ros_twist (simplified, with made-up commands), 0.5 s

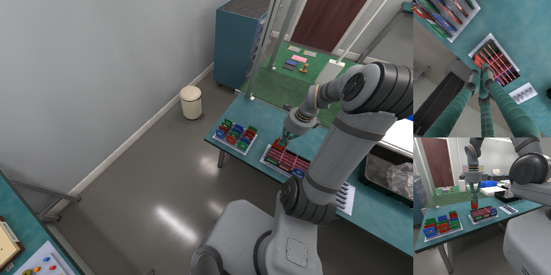R 521 115 937, 1 0 -100, 100 0 1, 5. Base. Camera -2 208 1585, 45 30 -84, 56 -83 0

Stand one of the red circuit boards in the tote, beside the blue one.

twist: {linear: {x: -0.055, y: -0.150, z: -0.066}, angular: {x: 0.00, y: 0.00, z: 0.00}}
gripper: {position: 0.000}
cmd_vel: {linear: {x: 0.000, y: 0.000}, angular: {z: 0.000}}
